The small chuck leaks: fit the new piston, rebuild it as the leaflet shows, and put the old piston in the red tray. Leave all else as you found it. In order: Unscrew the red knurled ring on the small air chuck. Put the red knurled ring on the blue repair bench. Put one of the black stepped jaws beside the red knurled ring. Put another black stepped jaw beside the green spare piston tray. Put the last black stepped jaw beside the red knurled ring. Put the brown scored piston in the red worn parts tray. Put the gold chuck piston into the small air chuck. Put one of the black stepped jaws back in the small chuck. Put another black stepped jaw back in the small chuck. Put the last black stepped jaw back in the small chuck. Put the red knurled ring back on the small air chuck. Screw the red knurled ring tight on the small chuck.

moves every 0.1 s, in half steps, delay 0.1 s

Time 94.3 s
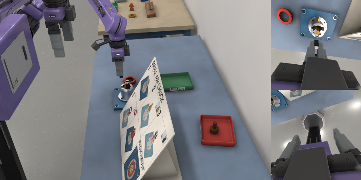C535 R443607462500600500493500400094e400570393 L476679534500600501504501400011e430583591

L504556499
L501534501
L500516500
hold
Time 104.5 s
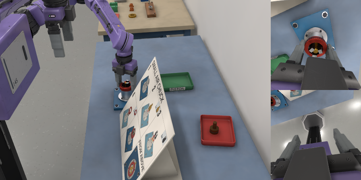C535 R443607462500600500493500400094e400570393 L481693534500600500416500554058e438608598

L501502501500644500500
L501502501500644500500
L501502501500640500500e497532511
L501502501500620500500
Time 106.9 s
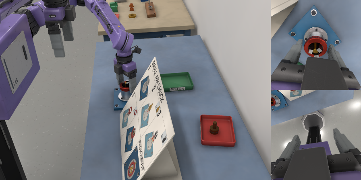C535 R443607462500600500493500400094e400570393 L482694534500600500427500569072e437610600

L500498500501358501500
L500498500500358500500e501464482
L500498500500358500500
L497500500500358500500e500468483
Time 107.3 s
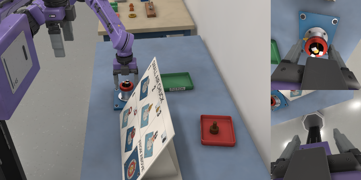C535 R443607462500600500493500400094e400570393 L482694534500600500402500478072e438603596

L500498500500358500500
L500500500500358500500e500466477
L500498500500358500500
L499500499499358501500e498462470
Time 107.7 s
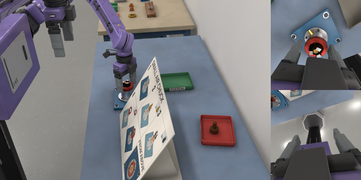C535 R443607462500600500493500400094e400570393 L482694534500600500444500417072e438598593

L499498499499358501500
L500500500500358500500e498458462
L500498500500358500500
L500500500500358500500e497458452
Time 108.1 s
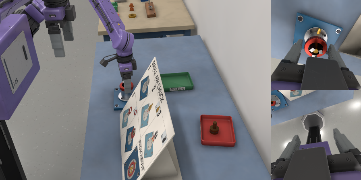C535 R443607462500600500493500400094e400570393 L482693534500600500527500404072e437590587

L500498500500370500500
L500498500501392501500
L500498500500426500500e496478470
L500500500500462500500
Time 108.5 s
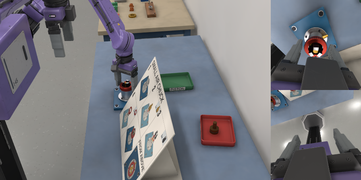C535 R443607462500600500493500400094e400570393 L482693534500600500586500449072e436583578

hold
L499500501500498500500
hold
hold
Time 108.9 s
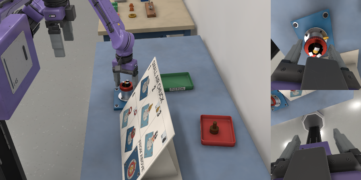C535 R443607463500600500493500400094e400570393 L482693534500600500591500459072e436582576

L501498499500500500460
L501500499500500500460
L500500500500500500460
L500500500500502500490
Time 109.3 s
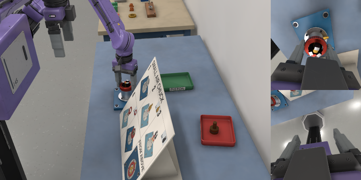C535 R443607462500600500493500400094e400570393 L482693534500600500591500459058e436582576

L500500500500514500490
L500500500500538500490
L500500500500572500500e504524532
L500500500500606500500
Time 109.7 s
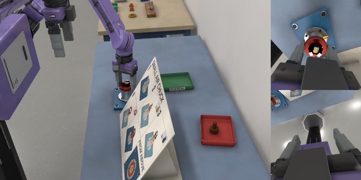C535 R443607462500600500493500400094e400570393 L482693534500600500585500447058e436582577

L500500500500628500500e506544554
L500500500500640500500
L500500500500642500500e505550549
L500500500500642500500
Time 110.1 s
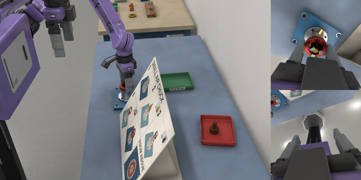C535 R443607462500600500493500400094e400570392 L482693534500600500524500403058e437589585

L500500500500642500500
L500500500500642500500e500544534
L501500501500642500500
L501500501500642500500
